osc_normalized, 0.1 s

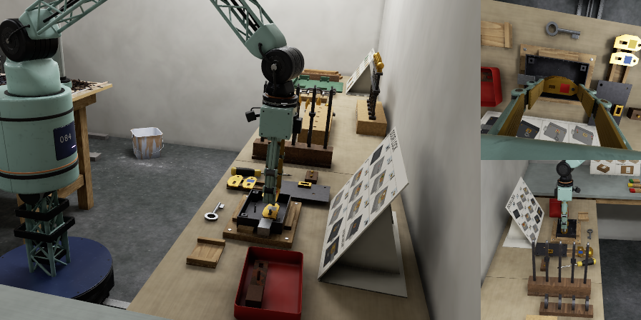R 933 -235 858, -1 2 -100, -1 100 2, 90. Base. Camera 1087 -1349 1362, -20 91 -35, 97 23 4

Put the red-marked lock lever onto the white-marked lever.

[0.003, -0.011, -0.022, 0.000, 0.000, 0.000, 0.11, 0.000, 0.000, 0.000]
